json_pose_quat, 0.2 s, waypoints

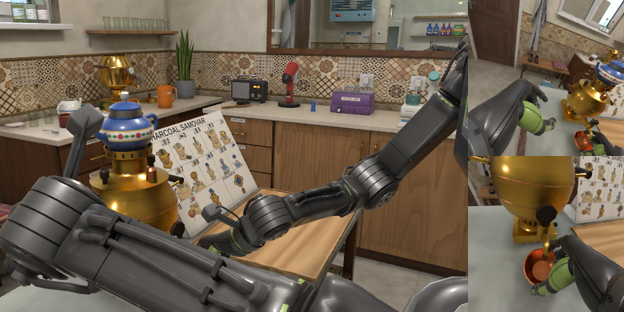R 544 39 805, 32 31 -89, 69 -72 -1, 57, tips 15 -3 125, 15 93 126, 7 45 63, -10 43 56, -22 42 51. L 593 296 1034, 7 -81 -58, -100 -9 0, 24, tips 15 -20 124, 15 -74 125, 7 -44 74, -10 -40 66, -22 -39 59. Base. Camera 250 688 1279, 30 -91 -28, -95 -32 0
{"right": {"position": [0.544, 0.039, 0.805], "rotation": [0.089, -0.904, -0.361, -0.213], "gripper": 0.057, "thumb": [0.015, -0.003, 0.125], "index": [0.015, 0.093, 0.126], "middle": [0.007, 0.045, 0.063], "ring": [-0.010, 0.043, 0.056], "little": [-0.022, 0.042, 0.051]}, "left": {"position": [0.593, 0.296, 1.034], "rotation": [0.310, 0.655, -0.599, 0.340], "gripper": 0.024, "thumb": [0.015, -0.020, 0.124], "index": [0.015, -0.074, 0.125], "middle": [0.007, -0.044, 0.074], "ring": [-0.010, -0.040, 0.066], "little": [-0.022, -0.039, 0.059]}, "base": [0.000, 0.000, 0.000]}

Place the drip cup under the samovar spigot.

{"right": {"position": [0.544, 0.041, 0.797], "rotation": [0.089, -0.903, -0.361, -0.215], "gripper": 0.041, "thumb": [0.016, 0.015, 0.126], "index": [0.016, 0.076, 0.126]}}
